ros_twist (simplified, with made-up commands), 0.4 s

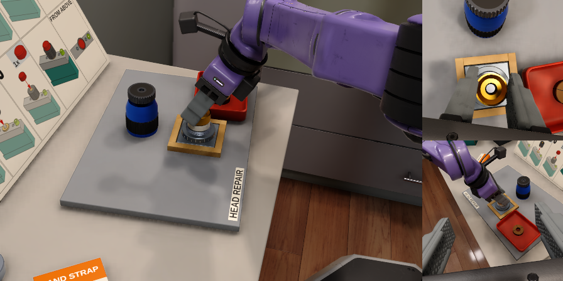R 381 -63 310, 43 75 -50, 87 -49 2, 94. L 514 131 74, 45 -12 -88, -25 -97 0, 34. Base. Camera 415 803 570, 8 -77 -64, -99 -16 6

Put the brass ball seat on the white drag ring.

right_twist: {linear: {x: 0.000, y: 0.000, z: 0.000}, angular: {x: 0.00, y: 0.00, z: 0.00}}
right_gripper: {position: 0.094}
left_twist: {linear: {x: 0.000, y: 0.002, z: -0.002}, angular: {x: 0.00, y: 0.00, z: 0.00}}
left_gripper: {position: 0.053}
cmd_vel: {linear: {x: 0.000, y: 0.000}, angular: {z: 0.000}}
